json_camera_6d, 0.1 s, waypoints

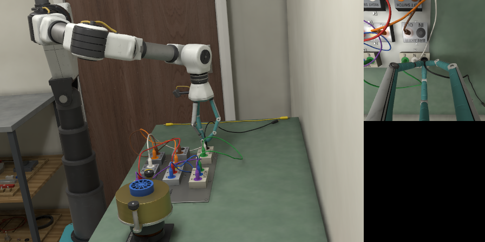R 81 62 1706, 11 94 31, 61 -31 73, 3, tips 0 -8 199, 7 5 200, -6 3 199. Base. Camera 664, -11 -94 -31
{"arm": {"position": [0.081, 0.062, 1.706], "rotation": [-0.783, -0.113, 0.611, 0.612, -0.310, 0.727], "gripper": 0.003, "thumb": [0.000, -0.008, 0.199], "index": [0.007, 0.005, 0.200], "middle": [-0.006, 0.003, 0.199]}, "base": [0.000, 0.000, 0.000]}

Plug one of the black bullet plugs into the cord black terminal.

{"arm": {"position": [0.080, 0.074, 1.710], "rotation": [-0.783, -0.118, 0.611, 0.614, -0.306, 0.728], "gripper": 0.007, "thumb": [0.000, 0.005, 0.194], "index": [-0.011, -0.008, 0.191], "middle": [0.010, -0.007, 0.192]}, "base": [0.000, 0.000, -0.001]}
